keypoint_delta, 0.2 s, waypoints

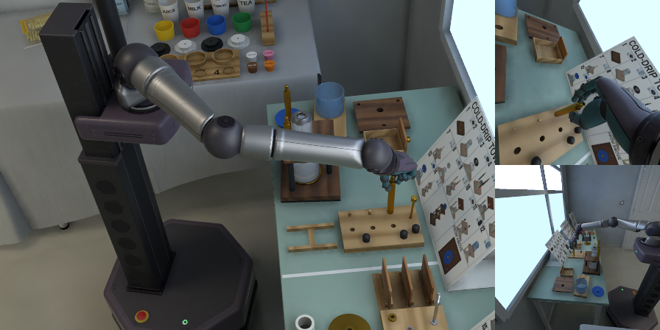R 242 1351 1204, 0 100 1, 66 0 75, 20, tips 15 29 124, 23 64 126, 6 64 125, -10 40 66, -21 40 59. Base. Camera 1490, -7 72 69, 99 10 0

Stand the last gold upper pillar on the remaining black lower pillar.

R500500500504500504496500495t500503501i500495500m500495500r500500500l500500500
